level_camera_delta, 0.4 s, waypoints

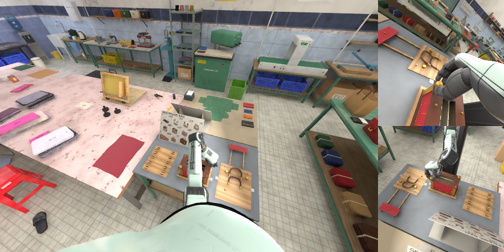R 157 855 456, 1 100 1, 87 -1 -50, 16, tips 19 38 148, 31 73 150, 7 73 150, -14 51 67. Base. Head 23 46. Camera 1011, 0 72 70, 100 0 0

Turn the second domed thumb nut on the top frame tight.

R501499499499507501485t503513496i499493498m500496498r500500500 B500500500
